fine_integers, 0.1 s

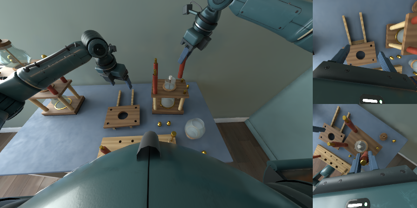R 528 -138 317, 24 25 -94, 72 -70 0, 21. L 515 148 203, 24 -9 -97, -34 -94 0, 84. Base. Head -3 50. Camera 106 -4 532, 64 -3 -77, -5 -100 0
52773,-13778,31736,-27270,-11530,-4867,2128,51457,14759,20283,30206,-5341,4003,8444,0,0,0,-505,8727

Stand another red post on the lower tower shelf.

56359,-16193,30862,-27749,-10635,-4954,1728,51462,14755,20268,30204,-5342,3996,8444,0,0,0,-504,8727
